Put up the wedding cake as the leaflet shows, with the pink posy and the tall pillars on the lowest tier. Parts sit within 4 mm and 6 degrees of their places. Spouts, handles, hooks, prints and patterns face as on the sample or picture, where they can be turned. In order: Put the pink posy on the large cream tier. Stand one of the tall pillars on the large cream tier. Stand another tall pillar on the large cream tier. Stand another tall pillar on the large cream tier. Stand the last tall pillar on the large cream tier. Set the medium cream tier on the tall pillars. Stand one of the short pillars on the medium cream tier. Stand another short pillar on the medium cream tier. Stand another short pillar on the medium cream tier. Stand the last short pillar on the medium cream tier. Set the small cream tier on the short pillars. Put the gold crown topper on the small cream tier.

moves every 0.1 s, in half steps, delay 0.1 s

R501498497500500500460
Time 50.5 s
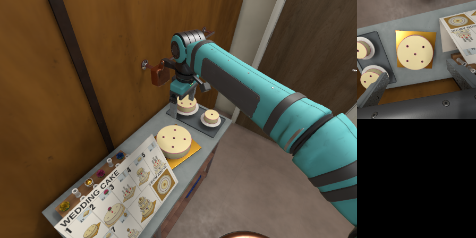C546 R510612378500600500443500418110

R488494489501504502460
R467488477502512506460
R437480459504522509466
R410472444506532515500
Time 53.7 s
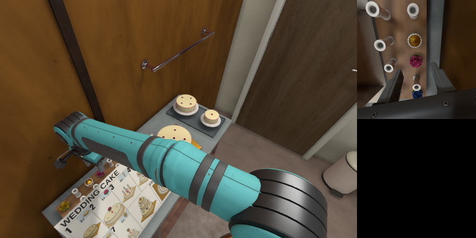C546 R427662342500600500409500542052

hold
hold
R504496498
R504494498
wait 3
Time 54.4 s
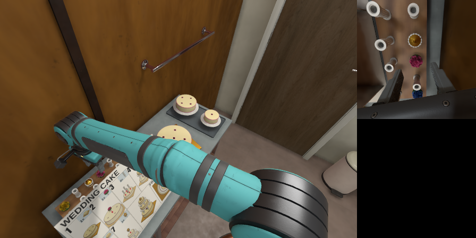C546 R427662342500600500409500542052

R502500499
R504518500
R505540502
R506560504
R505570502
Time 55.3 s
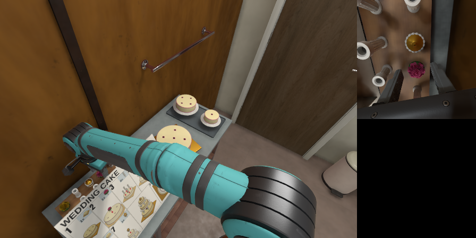C546 R428677342500600500409500542052

hold
R502498499500500500478
hold
hold
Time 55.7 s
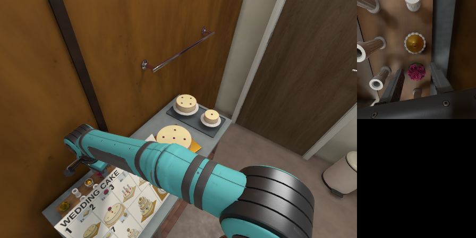C546 R428677342500600500409500542032

hold
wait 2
R502474499500500500497
R502450499
R502424499501500502497
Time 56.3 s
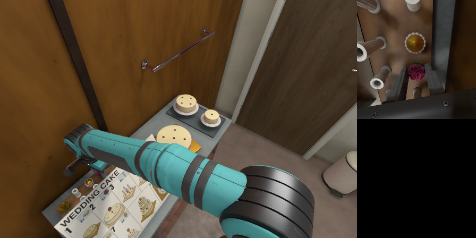C546 R428674343500600500409500542032

R505412502
R526406514500502500497
R552404531497504499500
R578406545495506498500
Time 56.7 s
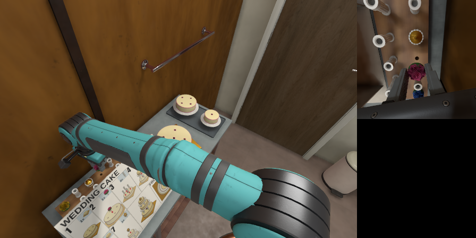C546 R431661344500600500409500542032

R594408555496508500500
R607418562496508500500
R613426567496508500500
R620440569
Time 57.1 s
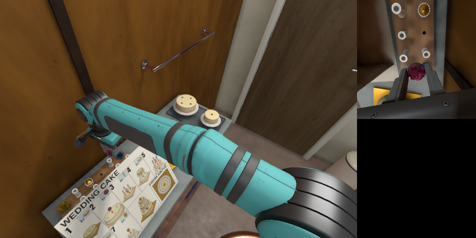C546 R447647354500600497411501546032

R623454571497504499500
R629472572
R630490573
R631508572502498499500
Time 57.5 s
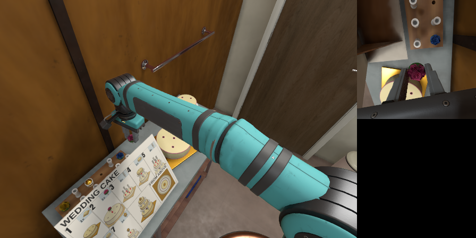C546 R469642367500600495412502548032

R630526570504496498500
R626540568506494499500
R624552565506492499500
R621558563506492499500
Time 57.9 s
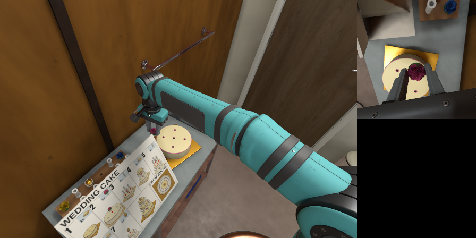C546 R487647377500600497411501546032

R614562561506492499500
R590562547
R561558530504496500500
R532540516
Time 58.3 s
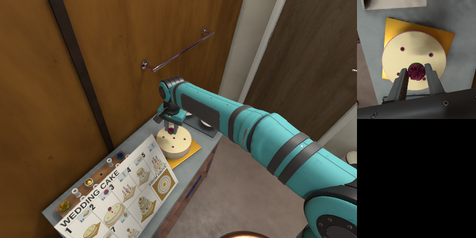C546 R502657385500600499409500542032

hold
R504506500
hold
hold
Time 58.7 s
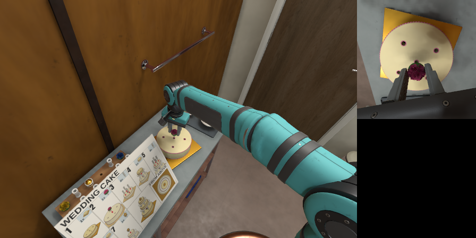C546 R504660386500600500409500542032

hold
hold
hold
R498496496
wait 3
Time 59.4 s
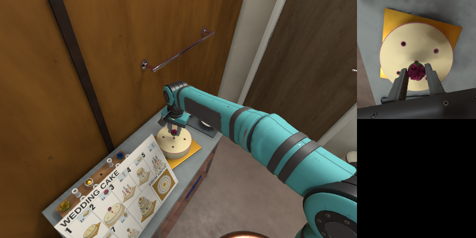C546 R504660386500600500409500542032

R501498497
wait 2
R502508499499500498500
R502518499
R502526499
R501526497
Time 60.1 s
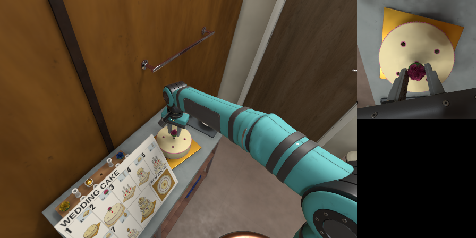C546 R504663386501600500409501542032

R501530497
R501534497
R499528498
hold
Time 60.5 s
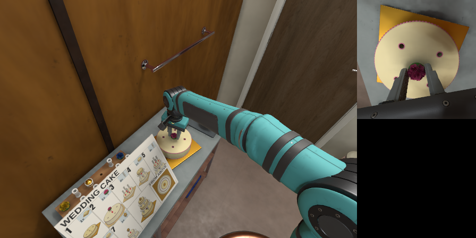C546 R504668386501600500409501542032

R501504497
hold
hold
hold
R499498498500500500520
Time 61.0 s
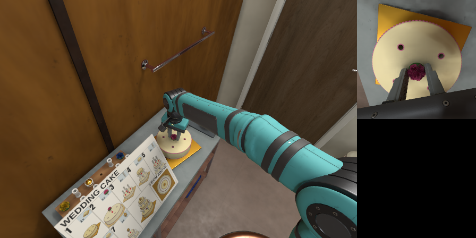C546 R504669386501600500409501542032

hold
hold
hold
R501492497
R501470497
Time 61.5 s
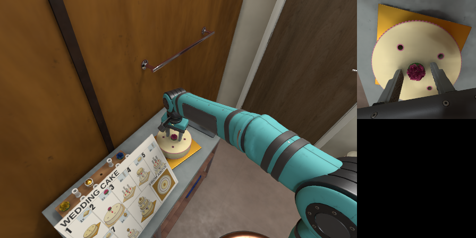C546 R504669386501600499409501542052

R497444497500500500497
R469428490493496503500
R436430481485494507497
R396450471476490511500
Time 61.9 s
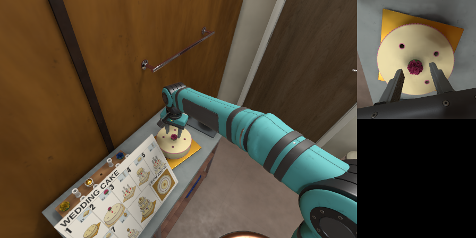C546 R500660385499600497409501541046

R370472464471486513497
R354486459466484517500
R349492454464482517496
R355492436462480517500
